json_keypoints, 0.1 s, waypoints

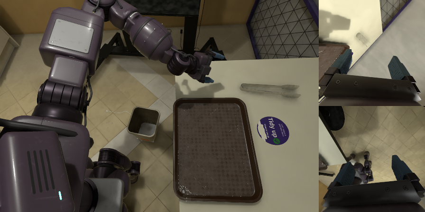R 628 -368 971, -1 1 -100, 0 -100 -1, 94. L 644 485 902, 85 22 -47, 30 53 79, 94. Camera 467 -10 1537, -6 46 -89, 100 1 -7
{"right": {"points": [629.0, -368.7, 1091.1, 628.0, -310.9, 971.5, 628.1, -424.9, 970.7]}, "left": {"points": [542.2, 459.0, 958.6, 661.7, 515.7, 946.7, 627.1, 455.1, 856.6]}}

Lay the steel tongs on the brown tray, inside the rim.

{"right": {"points": [627.4, -367.1, 1093.2, 627.7, -310.3, 973.1, 627.7, -424.3, 973.3]}, "left": {"points": [591.4, 462.4, 972.2, 704.4, 525.9, 943.2, 667.0, 453.9, 863.2]}}
